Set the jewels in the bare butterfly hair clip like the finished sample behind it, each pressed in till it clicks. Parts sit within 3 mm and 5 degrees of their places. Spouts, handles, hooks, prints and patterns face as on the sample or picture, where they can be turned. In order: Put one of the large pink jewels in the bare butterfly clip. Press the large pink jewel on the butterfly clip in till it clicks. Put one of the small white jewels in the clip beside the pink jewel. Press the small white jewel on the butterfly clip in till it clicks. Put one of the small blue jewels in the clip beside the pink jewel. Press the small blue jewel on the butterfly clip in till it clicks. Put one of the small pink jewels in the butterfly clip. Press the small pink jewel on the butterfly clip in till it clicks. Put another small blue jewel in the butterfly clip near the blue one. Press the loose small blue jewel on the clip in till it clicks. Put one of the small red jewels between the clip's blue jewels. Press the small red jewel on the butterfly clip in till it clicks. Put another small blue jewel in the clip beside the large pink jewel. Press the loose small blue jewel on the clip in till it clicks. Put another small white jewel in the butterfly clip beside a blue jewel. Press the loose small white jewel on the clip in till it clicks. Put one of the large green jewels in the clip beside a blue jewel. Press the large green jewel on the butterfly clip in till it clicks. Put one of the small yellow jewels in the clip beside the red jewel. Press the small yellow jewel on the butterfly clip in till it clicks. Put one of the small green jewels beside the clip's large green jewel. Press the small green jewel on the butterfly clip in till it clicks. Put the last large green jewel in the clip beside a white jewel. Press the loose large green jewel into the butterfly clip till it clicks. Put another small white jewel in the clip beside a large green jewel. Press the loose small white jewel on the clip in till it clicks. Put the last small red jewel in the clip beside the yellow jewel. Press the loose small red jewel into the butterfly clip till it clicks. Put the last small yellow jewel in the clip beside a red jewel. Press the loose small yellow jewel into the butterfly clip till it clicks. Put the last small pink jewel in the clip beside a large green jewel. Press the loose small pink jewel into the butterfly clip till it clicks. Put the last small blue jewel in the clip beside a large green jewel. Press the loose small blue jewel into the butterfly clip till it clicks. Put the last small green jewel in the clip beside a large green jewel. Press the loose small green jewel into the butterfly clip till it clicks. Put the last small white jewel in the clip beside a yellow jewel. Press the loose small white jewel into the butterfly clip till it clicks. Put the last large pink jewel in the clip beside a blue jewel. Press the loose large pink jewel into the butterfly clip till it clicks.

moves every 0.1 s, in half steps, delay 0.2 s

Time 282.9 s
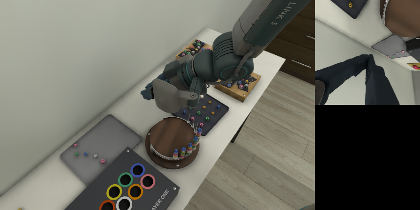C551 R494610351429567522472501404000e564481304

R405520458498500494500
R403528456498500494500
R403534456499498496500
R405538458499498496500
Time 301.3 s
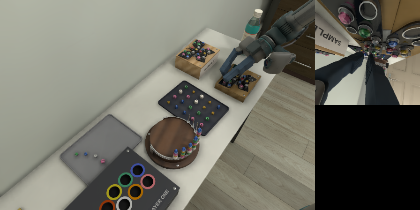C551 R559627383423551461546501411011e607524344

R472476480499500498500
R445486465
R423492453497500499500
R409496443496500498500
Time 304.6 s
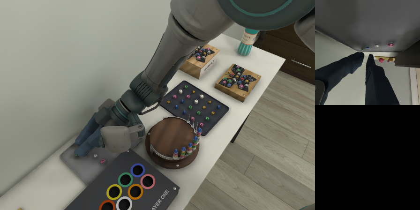C551 R449631316426551456542484411011e535517311

R499510498
R499508498
R501504497
R501502497
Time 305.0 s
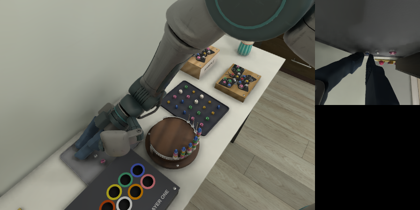C551 R448635316426551456542484411011e533520311

R500500500
hold
R498500501
hold
hold
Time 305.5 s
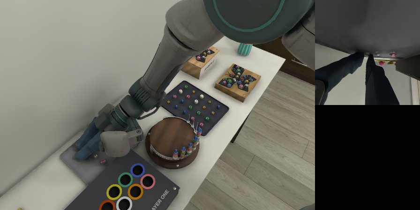C551 R448635316426551456542484411011e533521312

hold
R500500500501500502497
hold
R499500498500500500500
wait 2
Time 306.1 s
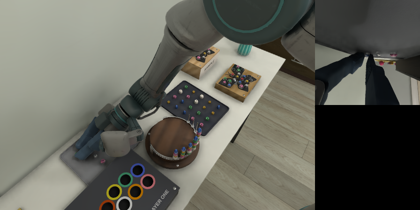C551 R447635316426550456543485411008e533522312

hold
R502494499
R502490499
R502480499
R504474499
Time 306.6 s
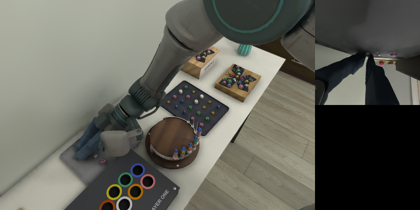C551 R447635316426550456543484411007e533522312

R504480499
R503492498
hold
hold
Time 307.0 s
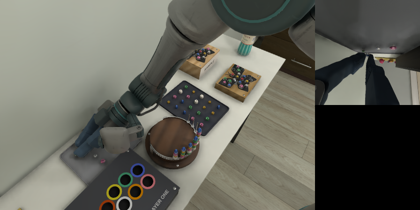C551 R448632316426550456542484411007e534518311

hold
R513482506
R529466514498502501500
R554452534
R575454544500504500500
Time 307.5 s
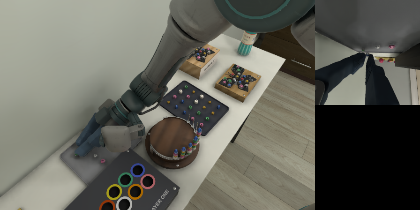C551 R449630317426550456542484411007e535518311

R590462555
R594476558500504500500
R596490561500504500500
R597496558500504500500
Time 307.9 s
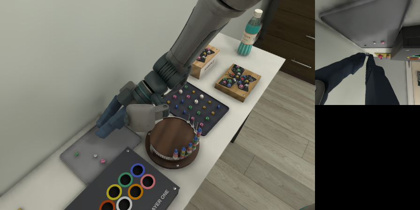C551 R465622327424550458540484410007e545509316

R597500558502504499500
R597500558502504499500
R595498559500504500500
R595498559500506500500
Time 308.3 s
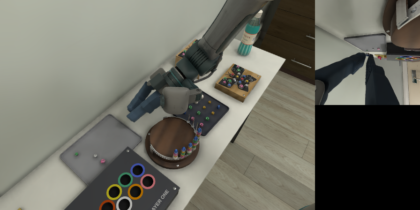C551 R485622340423550461537485408007e558507324

R595498559
R597498558501504497500
R598498560499504498500
R597498558500506500500
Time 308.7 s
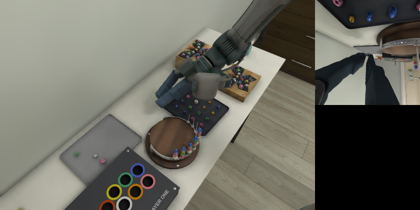C551 R502622351421550463534485407007e571507331

R597498558
R595498559502504499500
R595498559502504499500
R595498559500506500500
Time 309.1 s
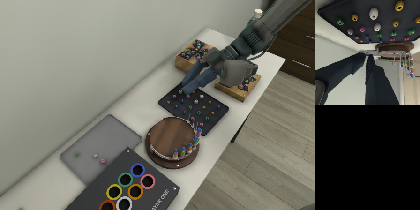C551 R525622365420550466531484406007e585509336

R597498558500506500500
R597498558
R594498558501504497500
R594498558501506497500
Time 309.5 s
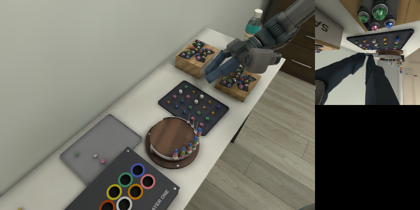C551 R545622378419550469527485405007e599513340

R594498558500506500500
R593502556500504500500
R578508549500504500500
R563508537
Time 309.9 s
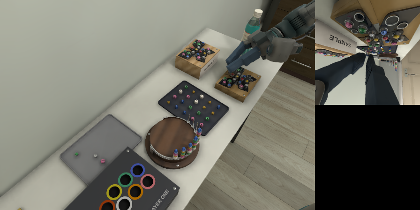C551 R564622391418550471524484404007e611520343

R543506524502504499500
R527504515
R512500507
hold
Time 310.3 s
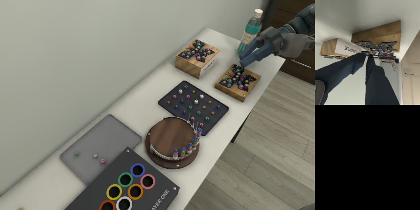C551 R576624398418551473521484404007e619528345

hold
hold
R501508497501500502500
R501516497
R501520497
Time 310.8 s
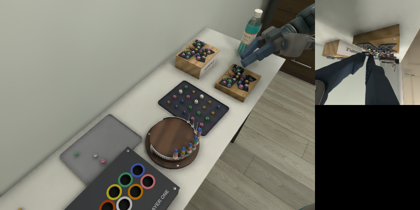C551 R577624399418551474521484404007e620529345

R501512497
R501510497
hold
R501502497
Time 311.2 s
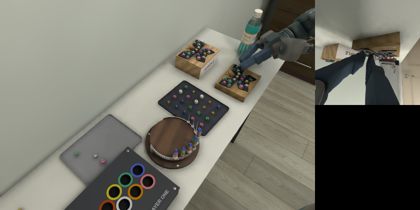C551 R577628399418550474521485404007e620532345

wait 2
R502496499
hold
R502494499
hold
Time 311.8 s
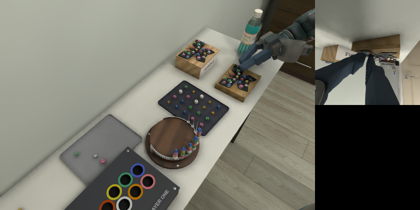C551 R577629399418550474521485403007e620533346

hold
hold
R502498499500500500504
hold
R501498497
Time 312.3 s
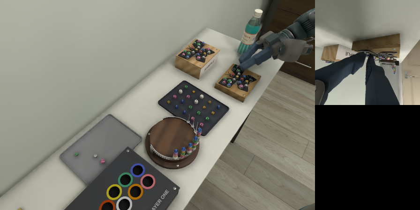C551 R577629399418550474521485404007e620533346

hold
hold
hold
hold
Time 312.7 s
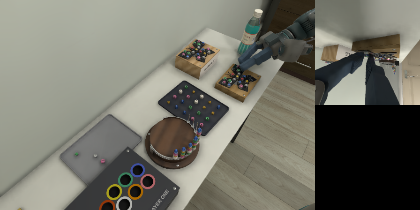C551 R577629399418550474521485404011e620533346

hold
R502488496509500503500
R503480498519500504500
R509478506522500504500
R513486516519500504500
R511496512514500503500
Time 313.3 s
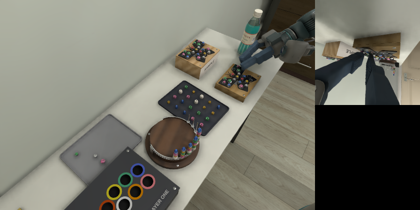C551 R578627399417551478522493403011e621530345

R505502504506500501500
R499506498
R499510498
R498512497
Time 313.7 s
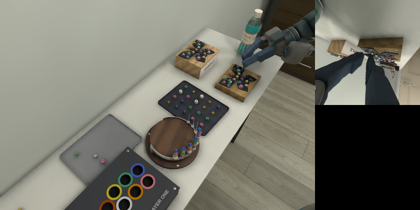C551 R579626402416551482522501402011e622528344

R498516497
hold
hold
R499502498
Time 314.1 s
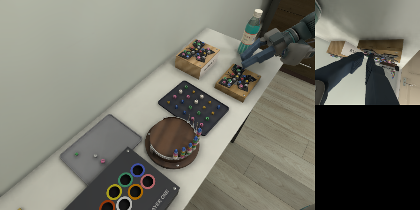C551 R579627402416550482522501402011e622530345

R501488497
R501476497
R499466496
R488470489
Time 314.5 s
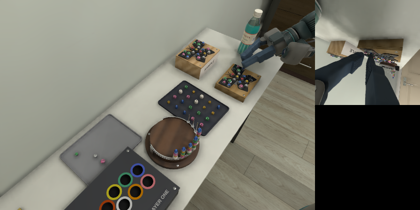C551 R579627402416551482522500402011e622530345

R472476480
R447486463497498499500
R426492451
R411496442497498499500
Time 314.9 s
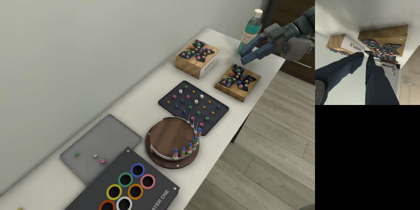C551 R575622399416551482521501402011e620523343

R407496440
R407496440497498499500
R407496440496498501500
R407496440496498501500
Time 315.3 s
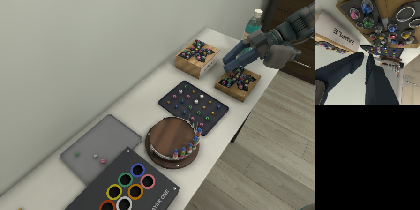C551 R557621388416551480522499403011e610515341

R407496440497498499500
R406496438497498499500
R406496438497498499500
R407498440497498499500
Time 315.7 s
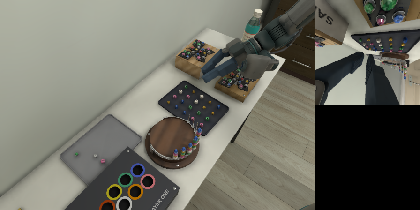C551 R537621376417551478524496403011e598509338

R407498440497500499500
R407496440496500501500
R407496440496498501500
R407496440
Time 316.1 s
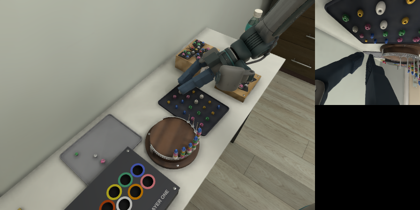C551 R517621363417551476524494403011e584506334

R406496438497498499500
R406496438
R405498441497500499500
R407496440496500501500
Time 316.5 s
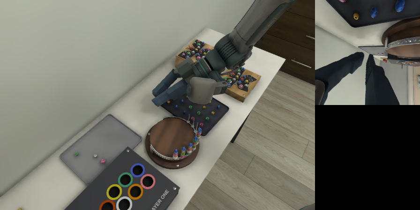C551 R500621352418551474525491404011e570504329

R407496440
R407496440498498501500
R407500440497498499500
R407506440497498499500
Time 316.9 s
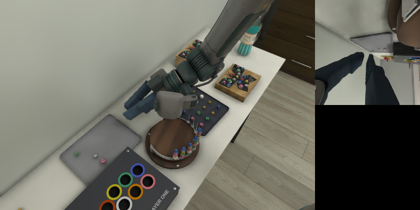C551 R480621340418551472525489404011e557504322

R407512440497498499500
R408522441497500499500
R413526445497500502500
R428528454498500501500
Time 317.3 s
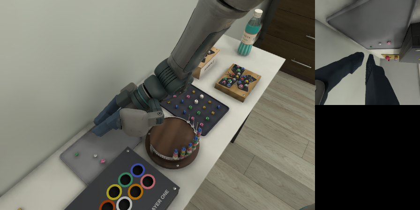C551 R458623326419551470527486405011e544507314

R445522465498500501500
R467514476
R484508487
R494500494500500500500
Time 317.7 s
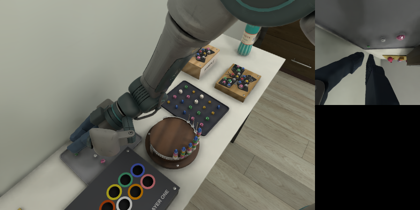C551 R443629317419550469527484405011e534514308

hold
hold
R502498499
R502500499
R499506498
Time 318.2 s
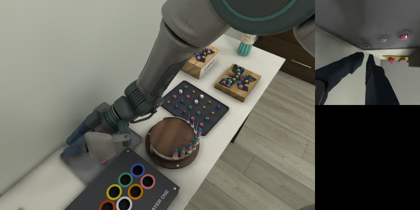C551 R442630316419550468527484405011e532515307

R495514496
R495518496
R496518498
R499510498
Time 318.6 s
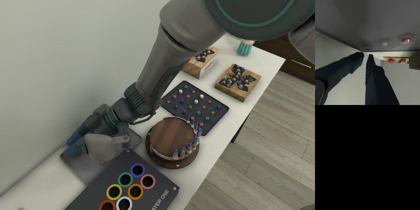C551 R441632316420550468527484405011e531517307

R499506498
R502504499
R502502499
R500500500
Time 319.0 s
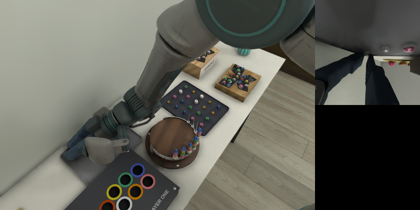C551 R441635316419550468527484405011e530520307

R500500500
hold
R500500500
hold
hold
R500500500500500500497
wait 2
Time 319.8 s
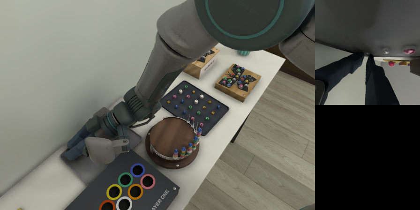C551 R441635316419550468527484405011e530520308

R500500500503500501500
hold
hold
R500494500
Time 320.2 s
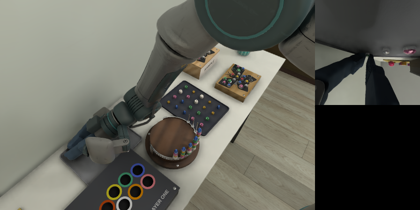C551 R440635316419550468528484405008e530521308

R502488499500500500500
R503480498
R506476498
R504482499
R502490499
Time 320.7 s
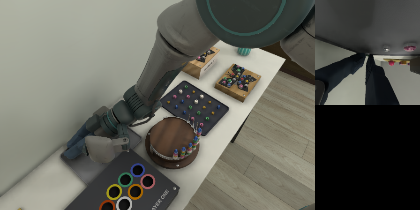C551 R441634317419550468528484405008e530519308

hold
hold
R513482506
R530466516
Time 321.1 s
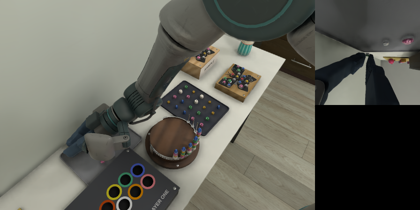C551 R441632317419550468528484405008e531517307

R553452532
R573454545
R589464554500502500500
R594478558
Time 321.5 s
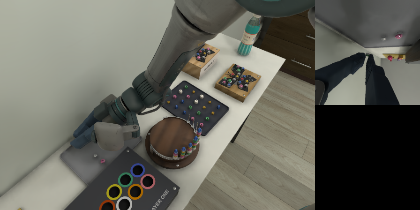C551 R449625321419550468528485405008e536512309

R595490559
R596496561500500500500
R595498559
R595498559500502500500
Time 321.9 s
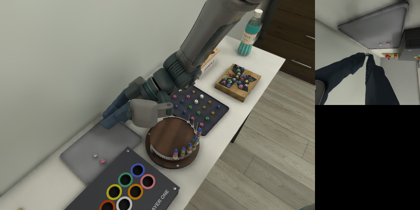C551 R468622334419550469527485405008e548506317

R595498559
R595498559
R594498558
R595498559502502499500
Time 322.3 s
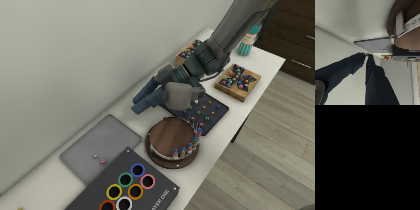C551 R485621345418549470526485405008e561506325

R595498559
R595498559
R594498558
R594498558499502498500
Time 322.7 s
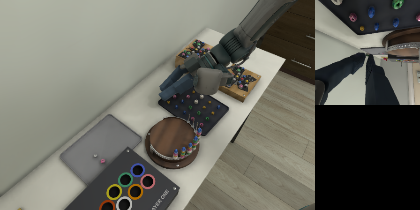C551 R507622360418550471525485404008e574507332

R594498558
R595498559
R595498559502502499500
R595498559
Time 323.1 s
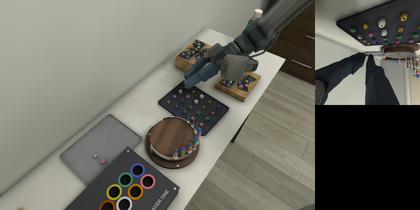C551 R527622372418550472524484404008e588510337

R594496558
R594498558500502500500
R594500558
R590504555
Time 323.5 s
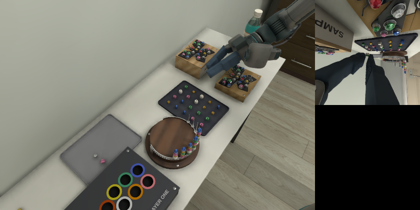C551 R547622385418550472523485404008e601515341

R578506549
R563508540502502499500
R543508524
R526504514
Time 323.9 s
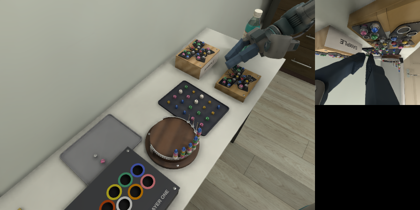C551 R563623395418550473523484404008e611524344

R512500507
hold
hold
hold
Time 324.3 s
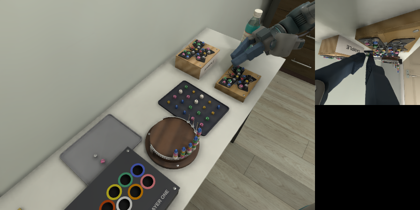C551 R569624400418551474522485404008e615529345

R502506496
R502516496
R502518496
R502514499
R502508499
